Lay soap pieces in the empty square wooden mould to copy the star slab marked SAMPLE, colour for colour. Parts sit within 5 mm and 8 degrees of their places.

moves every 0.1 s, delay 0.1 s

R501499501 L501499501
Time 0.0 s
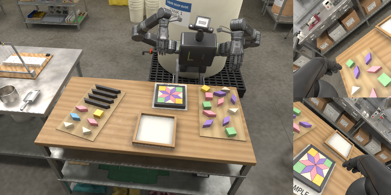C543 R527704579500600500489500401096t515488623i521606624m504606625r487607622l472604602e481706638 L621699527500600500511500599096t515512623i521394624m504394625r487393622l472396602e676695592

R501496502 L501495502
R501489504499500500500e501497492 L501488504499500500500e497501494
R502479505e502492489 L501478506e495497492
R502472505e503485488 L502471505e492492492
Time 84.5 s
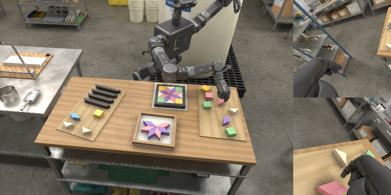C543 R623765522500600500546500411028t515517624i515577625m506543574r490541566l479539559e533719531 L646669653500600500433500574096t515512623i521394624m504394625r487393622l472396602e657675720

hold
hold
R498506500
R499512500
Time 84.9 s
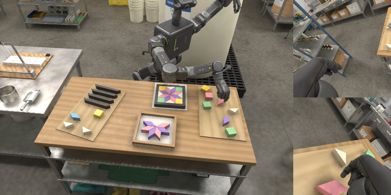C543 R622765522500600500546500411028t515517624i515577625m506543574r490541566l479539559e532719531 L646669653500600500433500574096t515512623i521394624m504394625r487393622l472396602e657675720

R499516500501499500500
R499513499
hold
R498502500
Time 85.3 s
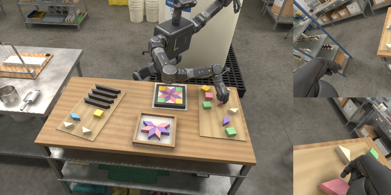C543 R622771522499600501547501412028t515517624i515577625m506543574r490541566l479539559e532722531 L646669653500600500433500574096t515512623i521394624m504394625r487393622l472396602e657675720

hold
Rt500503500i500497500
R499499500t500508500i500492500
Rt500502500i500496500
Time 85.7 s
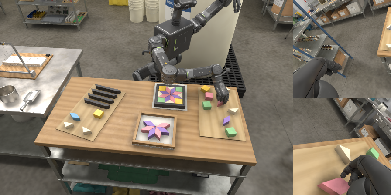C543 R622771522500600500547501412025t515519624i515575625m506543574r490541566l479539559e532723531 L646669653500600500433500574096t515512623i521394624m504394625r487393622l472396602e657675720

Rt500505499i500495499m500500499r500500499l500500499
Rt500510498i501491498m500500497r500500497l501500497
Rt501513498i502488498m500500497
Rm500500497r500500497l501501497
Rt501511498i501489498m500500497r500500497
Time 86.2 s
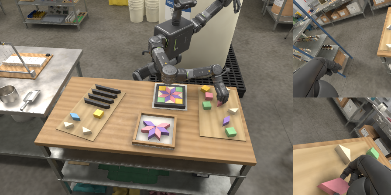C543 R622771522500600501547501412017t515525624i515569625m506543571r490540563l479539557e532723531 L646669653500600500433500574096t515512623i521394624m504394625r487393622l472396602e657675720

Rt501512497i501488497m500500497l500500498
Rm500500497r500500497l500500498
Rm500500497l500500498
Rm500500497r499501497l500501498
